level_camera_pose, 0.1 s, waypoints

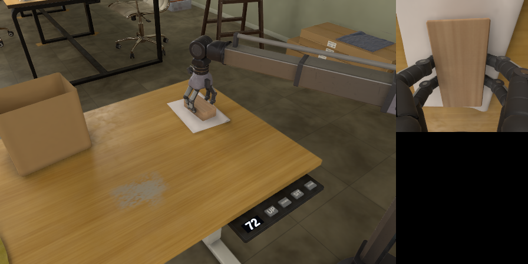R 15 659 1043, -1 100 1, 82 0 57, 62, tips 18 -41 146, 18 37 145, -18 37 146, -18 -40 146. Camera 1515, 1 61 79, 100 -1 0
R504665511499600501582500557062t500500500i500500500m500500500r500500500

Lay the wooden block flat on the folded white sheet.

R504666511500600500582500557047t500533491i500450479m500449478r500555477
